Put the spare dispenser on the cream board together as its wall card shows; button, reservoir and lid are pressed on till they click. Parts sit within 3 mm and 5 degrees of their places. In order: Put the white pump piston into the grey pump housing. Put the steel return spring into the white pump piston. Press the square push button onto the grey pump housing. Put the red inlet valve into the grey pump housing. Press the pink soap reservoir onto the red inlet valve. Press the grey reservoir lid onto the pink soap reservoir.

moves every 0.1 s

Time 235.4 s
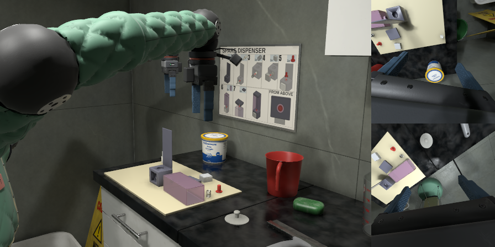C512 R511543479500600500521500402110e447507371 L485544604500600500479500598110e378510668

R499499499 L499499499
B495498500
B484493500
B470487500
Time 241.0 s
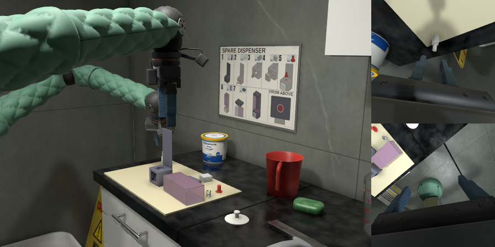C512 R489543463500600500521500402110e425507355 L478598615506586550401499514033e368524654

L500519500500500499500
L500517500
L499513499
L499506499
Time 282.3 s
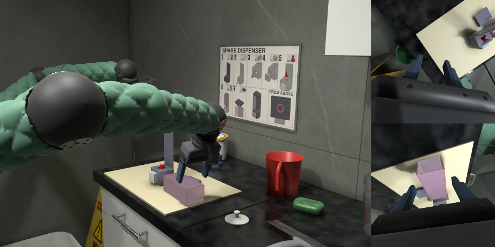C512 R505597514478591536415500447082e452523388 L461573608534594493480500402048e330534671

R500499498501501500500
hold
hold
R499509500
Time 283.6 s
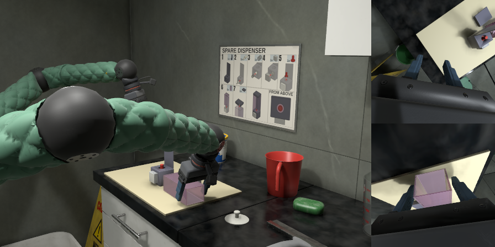C512 R504612515478591536415500447082e455529389 L461572608534594493480500402048e330534671

hold
hold
R499499499500500500473
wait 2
R500498498
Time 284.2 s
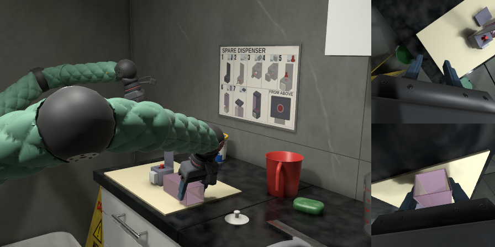C512 R504612515478591536415500447064e455529389 L461573608534594493480500402048e330534671

hold
hold
R498491499
R498479500498498499500
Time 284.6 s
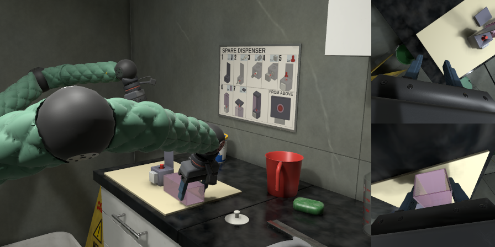C512 R504611515478591536415500447064e455528389 L461573608534594493480500402048e330534671

R496473500495494497500
R494476500492490494500
R493481500490487492500e498481526
R493485501490486492500e498481527
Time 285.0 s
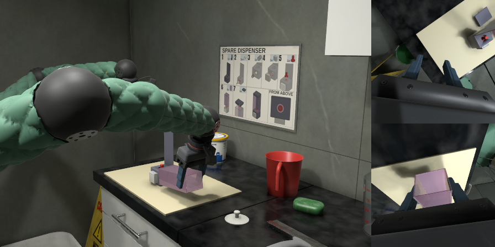C512 R503602516481595525421500439064e453520394 L461572608534594493480500402048e330534671

R493486501490486491500
R494487501490486490500
R494486501491487490500
R493485503492486489500
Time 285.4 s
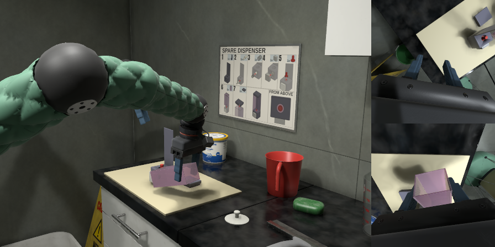C512 R500597517492599506437500422064e450511402 L461573608534594493480500402048e331534671

R493484504493486489500
R492485506493486489500e492483521
R492484507494486488500
R491483508494486488500
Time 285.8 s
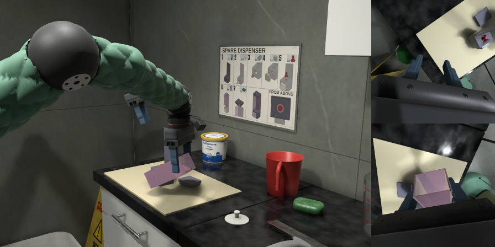C512 R497591520509600496455500411064e445502408 L461573608534594493480500402048e331534671

R490482509495486488500
R489482511496486488500
R489482513496486488500
R488481515497485487500e489484517
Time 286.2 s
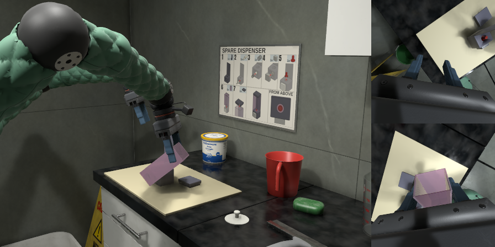C512 R493584525528596493475500403064e440494413 L461572608534594493480500402048e331534671

R487481516498486487500
R487481516499486487500
R488482516499486487500
R490483516500485487500
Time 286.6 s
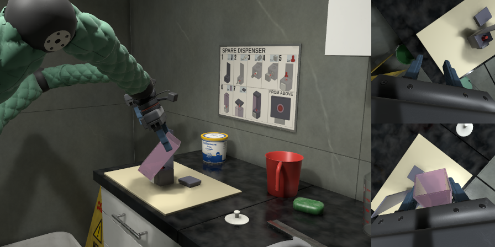C512 R488576532547588498495500400064e434486416 L461572608534594493480500402048e331534671

R491485517500486486500
R491487516501486487500e493491510
R492488516502486487500
R492488516503486486500
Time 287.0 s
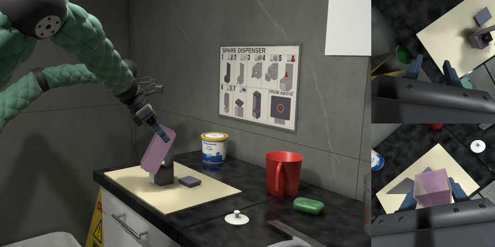C512 R485571540562577510517500401064e429481418 L461572608534594493480500402048e331533671

R493490516504487487500
R494490516504487487500
R495491516505486487500
R495492516506486487500
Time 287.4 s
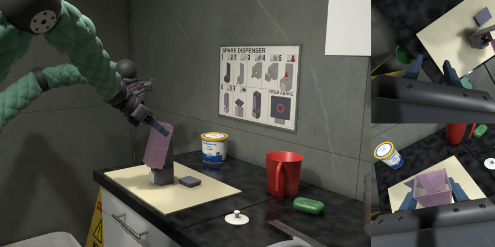C512 R483568547572563528535500407064e427480417 L461572608534594493480500402048e331533671

R495492515506487487500
R495493514506488488500
R496495513506489489500
R497497509505491492500e513513500
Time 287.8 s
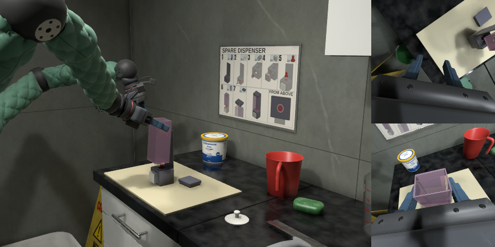C512 R481565554576547546552500414064e431484415 L461572608534594493480500402048e331533671

R498497504503495495500e508509501
R498497501
hold
hold
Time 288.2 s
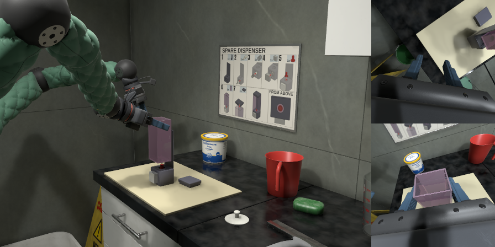C512 R481565555575542550555500417064e432485414 L461572608534594493480500402048e331534671

hold
R500500499
R502502500500499500500
R502503501500499499500
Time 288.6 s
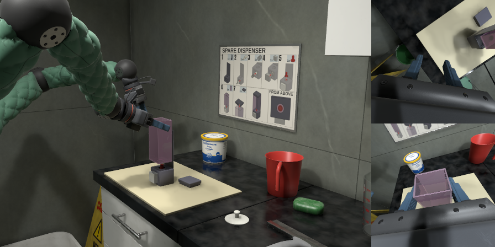C512 R482566556575543551556500417064e433486414 L461572608534594493480500402048e331534671

R502503501
R501506500
R500508499
R499510498
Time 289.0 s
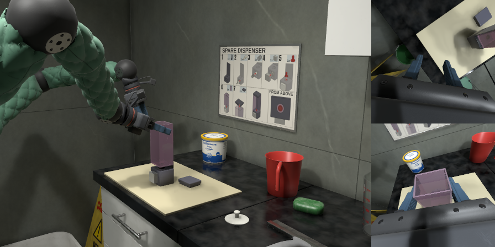C512 R482569556575542551556500417064e435488415 L461573608534594493480500402048e331534671

R499510498
R499506499
hold
hold
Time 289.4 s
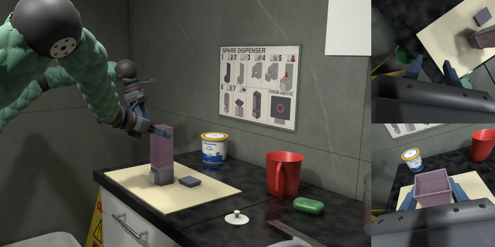C512 R482572556575542551556500417064e437490416 L461572608534594493480500402048e331534671

R499500499
R499501498
R499503498
R499505499
hold
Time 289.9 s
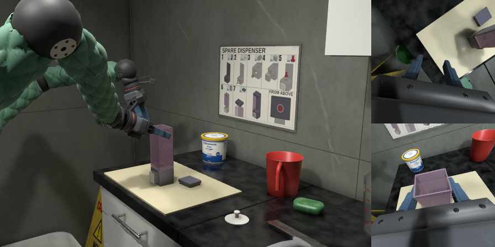C512 R482572556576541551556500417064e437490416 L461572608534594493480500402048e331534671

hold
hold
R500507499
R500509499e506506507
R500509499e506506507
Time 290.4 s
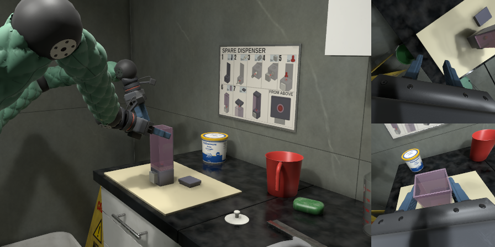C512 R482572556576541551556500417064e437490416 L461572608534594493480500402048e331534671

Re506507507
hold
hold
R500506499
R500503499500500501514
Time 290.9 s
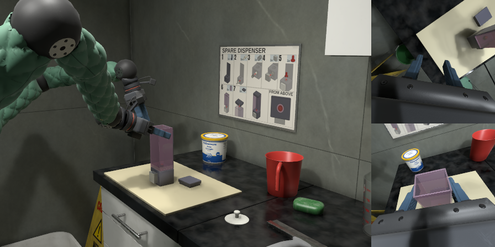C512 R482572556576541551556500417064e437490416 L461573608534594493480500402048e331534671

R500502499
hold
hold
hold
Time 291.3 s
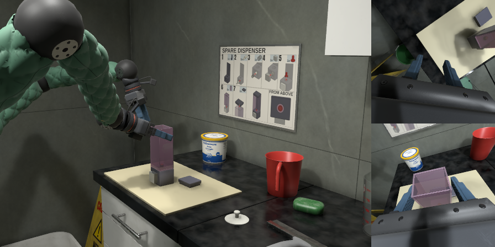C512 R483574556575542551556500417078e437491416 L461573609534594493480500402048e331534671

hold
hold
hold
hold
R489493492 L507501493501496503506
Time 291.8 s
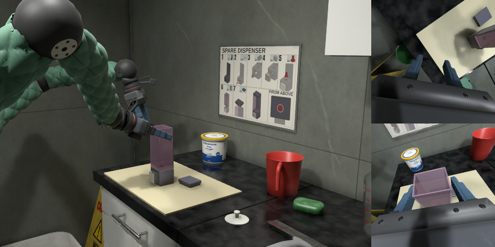C512 R482573556575542551556500417078e437490416 L461572608534594493480500402048e331534671

R478488484e491490491 L514504487501493506515
R473486479498500503500 L520505481501490509500
R474491479495500507500 L523506479501488510521
R478496481492500511500 L527508477501487511500
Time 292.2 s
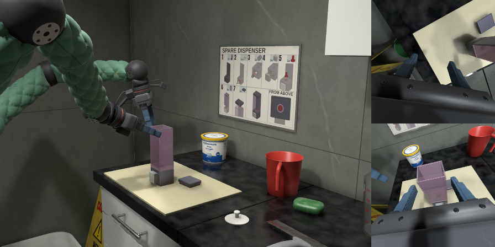C512 R472569549573547549556500417078e430483410 L469575602523597498494500400070e346525664

R485502481490500515500 L528509478501486511507
R489504478489500517500 L529508477500486510500e553482468
R492503472489500516500 L530508475499487510505e552486467
R494501467489500516500 L528508472498487510500e552492467
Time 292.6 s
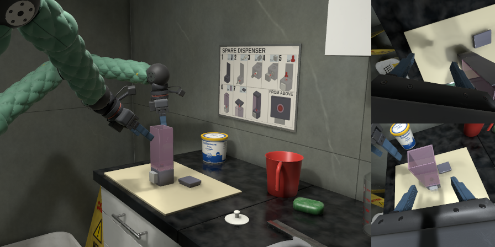C512 R467571540560569541556500417078e422477404 L481579592507600501514500401082e366516651

R495501463489500517500 L527512470498486510500
R496502461489500517500 L524514469498486509500
R497502459489500517500 L522517466497486510504
R497502458489500517500e512520474 L519518464496487510500
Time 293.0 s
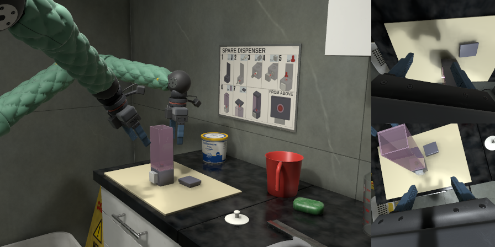C512 R466571524541586529556500417078e422480391 L492586579492600497534500406086e384516639

R496502457488500517500e511520477 L517519462496487509500
R495501457488500517500e511520479 L515520460496486509500
R496501457488500517500e512520481 L514521459495486509500
R496501458489501516500e510518484 L513521461494487508500
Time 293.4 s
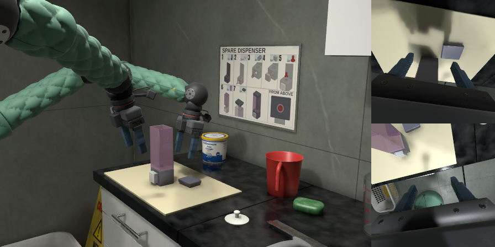C512 R465572506519597514557501418078e423487380 L500595563479597488552501415086e399520628

R496501461489501515500e509516487 L511519465494489507500
R495501469491500512500e508512492 L508515473496491505500
R495500478494500508500 L505509481497494503500
R496499488496500504500 L502503491498497501500
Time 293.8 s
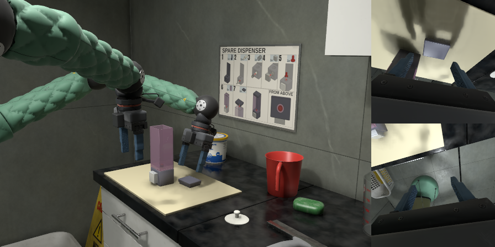C512 R463573493501600502556501417078e424491374 L504602551474594479563500423086e408525621

L499500497
L498499500500500500500
hold
hold
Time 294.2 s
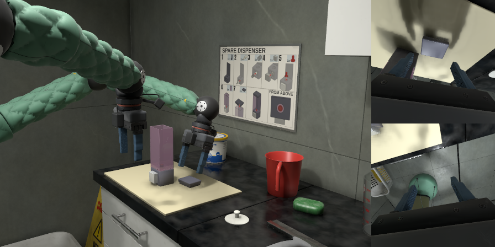C512 R463573492500600500556501417078e424491374 L504602550473594478564500423086e408526621

hold
R499499501 L499499501
L499499502
R499499501
hold
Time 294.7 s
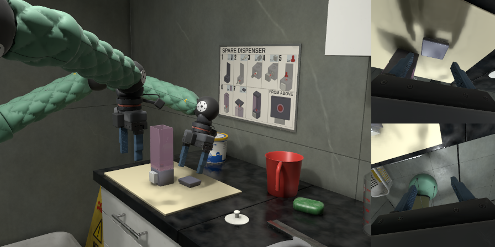C512 R463573492500600500556500417078e425491374 L504603551473594478564500423086e408526621

hold
L498510499
L497521499
L498525500500499500500e510515497
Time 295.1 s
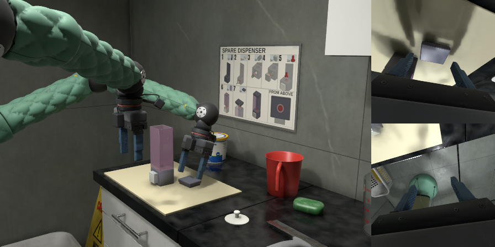C512 R463573492500600500556500417078e425491374 L504609550473594478564500423086e409528622

L499519500e509512496
L499510500e508510496
L498504500e507508496
hold
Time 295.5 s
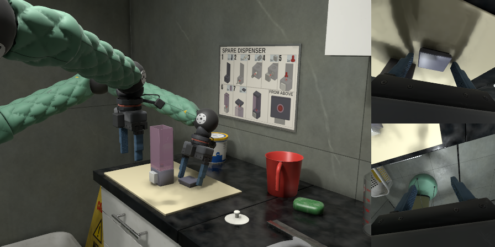C512 R463573493500600500556500417078e425491374 L504613550474594478564500423086e410529622

hold
L499498500500500500469
R499499500
hold
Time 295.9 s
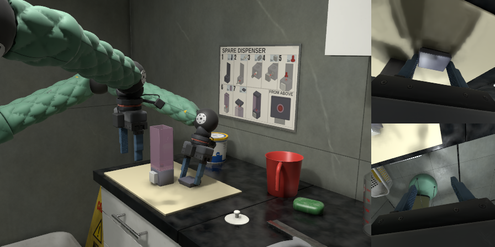C512 R463573492500600500556500417078e425491374 L504613550474594478564500423065e410529622

hold
L499497500
L499486500
L499473501
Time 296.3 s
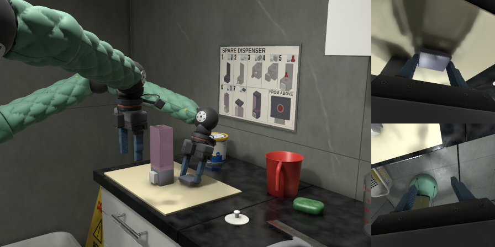C512 R463574493500600500556500417078e425491374 L504610550473594478564500423064e409529622

L500460503499501500500
L500453505499502501500
L500448507499503501500
L499449507499503501500e501488490
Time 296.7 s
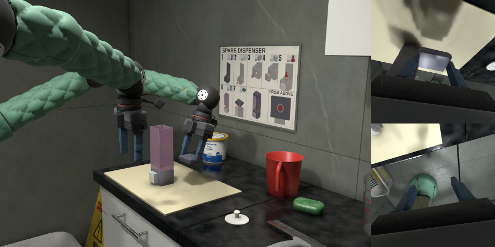C512 R463573492500600500556500417078e425491374 L504590553472593477562500422064e406523622

L498447507500503500500e498484489
L496447507502503498500
L493448507504502495500
L488449508506502492500
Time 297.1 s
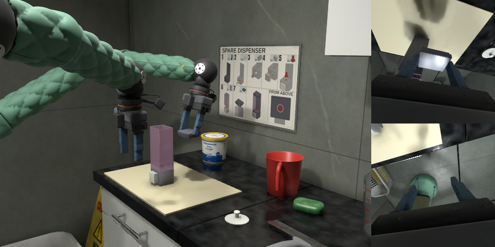C512 R463573492500600500556500417078e424491374 L502569556476595482559500419064e401513620

L477457505506503493500
L467467502504503495500e478481508
L459482498500502501500e481491513
L456496494496502506500e487502515
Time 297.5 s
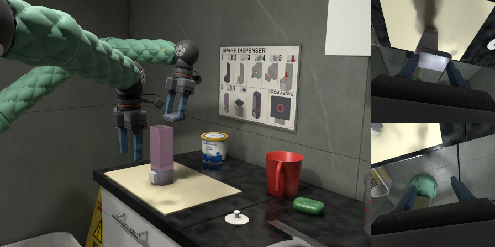C512 R463573492500600500556500417078e425491374 L488557556479597486556500417064e389504625

L464506493494501508500e495510513
L475506494495501507500
L486503496
hold
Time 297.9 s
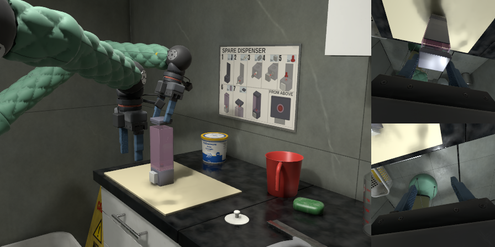C512 R463574493500600500556500417078e425491374 L479560554472594481555500416064e386506630

hold
hold
L500503500500499500500
L500507500500499501500
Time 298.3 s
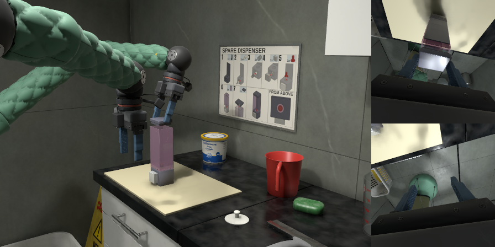C512 R463573493500600500556500417078e425491374 L479561554472594481556500417064e386506630

L499508500
L499505500
L499504500
L498503500
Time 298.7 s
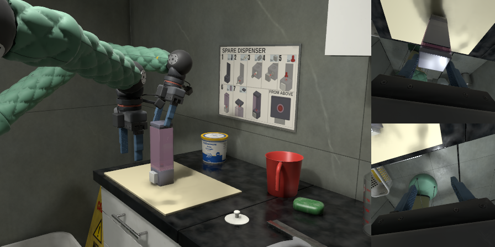C512 R463573493500600500556500417078e425491374 L479564554471594481556501417064e386507631

hold
hold
L499499499
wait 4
L499499499
hold
hold
hold
L499501499
L499502499
L498504499
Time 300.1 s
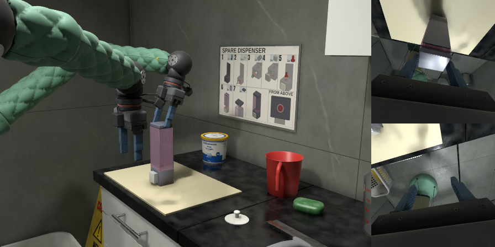C512 R463573493500600500556500417078e425491374 L479564554471594481556500417064e387508631

L499505499
L499506500
hold
hold
hold
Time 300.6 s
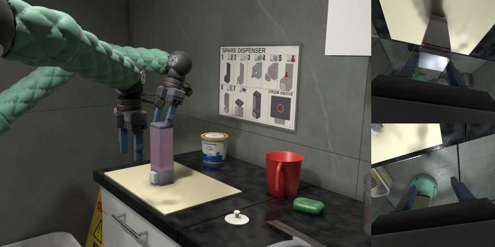C512 R463573493500600500556500417078e425491375 L479564554471594481556500417064e387508631

L499503499
L498501499500500500514
hold
hold
L499500499
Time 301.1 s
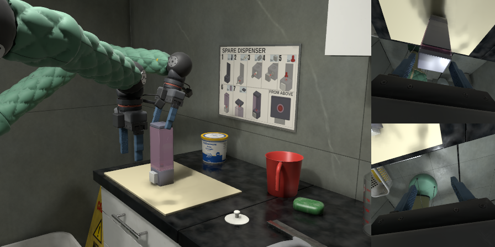C512 R463574493500600500556500417078e425491375 L479565554471594481556500417078e387508631

hold
hold
hold
hold
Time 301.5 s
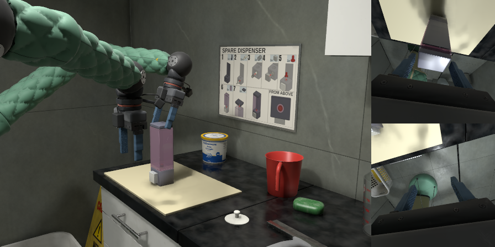C512 R463573493500600500556500417078e425491374 L479565554471594481556500417078e387508631

L502486502
L504473504
L500460505e501489491
L490459507e494488495
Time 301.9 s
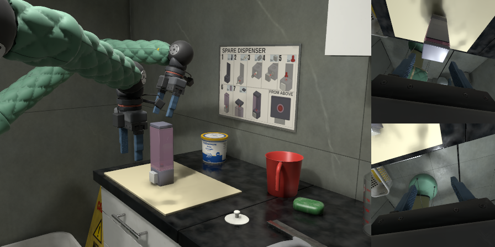C512 R463573493500600500556500417078e425491374 L480553556471594481556500417078e386505629

L474465513e482491508
L460476519
L455484522
L457491521
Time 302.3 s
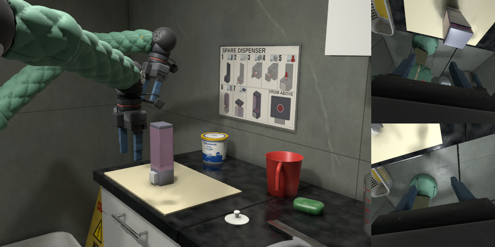C512 R463573493500600500556500417078e425491374 L464544564472594481556500417078e372502637

L466494516
L476496510
L487497504e495501503
hold
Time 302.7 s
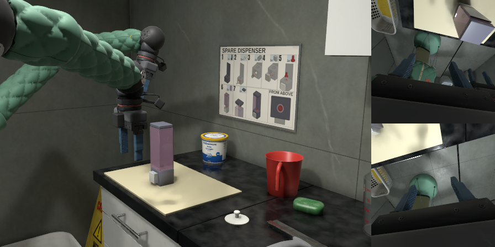C512 R463573493500600500556500417078e425491374 L456543568471594481556500417078e363503644

hold
hold
hold
hold
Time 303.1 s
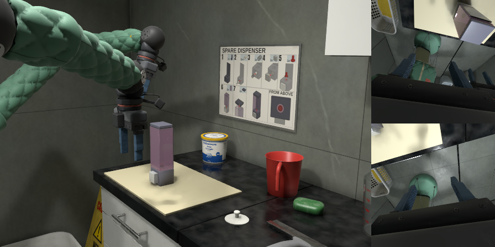C512 R463573493500600500556500417078e425491375 L456543568471594481556500417078e363503643

hold
hold
hold
hold
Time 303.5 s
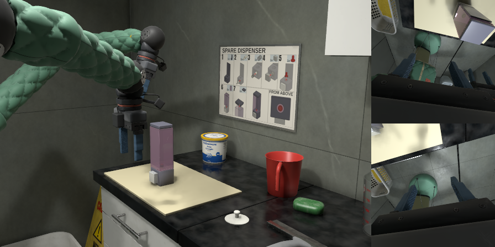C512 R463573493500600500556500417078e425491375 L456543568471594481556500417078e363503643

hold
hold
